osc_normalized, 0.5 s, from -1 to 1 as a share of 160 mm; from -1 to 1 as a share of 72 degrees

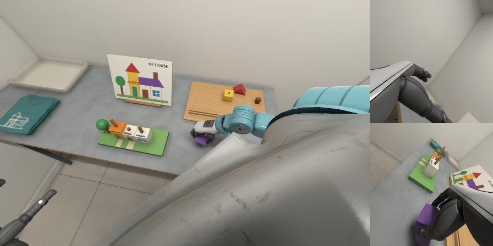R 263 -260 92, 1 1 -100, 89 46 1, 28, tips 16 17 124, 15 75 125, 6 44 63. L 367 231 277, 69 -73 -1, -71 -66 -25, 96, tips 15 12 123, 21 -106 124, 4 -106 125. Base. Head -38 58. Camera 99 -43 642, 42 -33 -85, -62 -79 0

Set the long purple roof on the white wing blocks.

[0.010, -0.026, 0.195, 0.416, 0.120, -0.197, 0.73, 0.000, 0.000, 0.000, 0.000, 0.000, 0.000, 0.000, 0.000, 0.000, 0.000, 0.000, 0.000, 0.000, 0.000, 0.000, -1.00, 0.000, 0.000, 0.000, 0.000, 0.000, 0.000, 0.000, 0.000, 0.000, 0.000, 0.000, 0.000, 0.000, 0.000]
